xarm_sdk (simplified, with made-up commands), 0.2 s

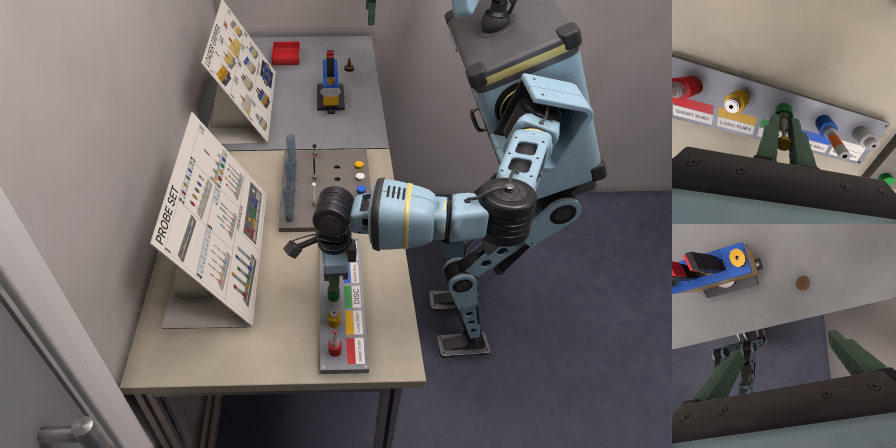R 380 -441 217, 0 0 -100, 0 -100 0, 110. L 511 524 52, 1 0 -100, 8 -100 0, 14. Base. Camera 516 1237 935, -1 -71 -70, -100 2 0
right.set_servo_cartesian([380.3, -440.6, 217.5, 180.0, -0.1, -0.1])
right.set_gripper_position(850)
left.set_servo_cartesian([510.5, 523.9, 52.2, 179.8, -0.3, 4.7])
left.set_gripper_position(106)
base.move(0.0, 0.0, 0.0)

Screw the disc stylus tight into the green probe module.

right.set_servo_cartesian([380.3, -440.6, 217.6, 180.0, -0.1, 0.0])
left.set_servo_cartesian([510.6, 524.0, 52.3, 179.9, -0.3, 3.6])
left.set_gripper_position(0)
base.move(0.0, 0.1, 0.0)
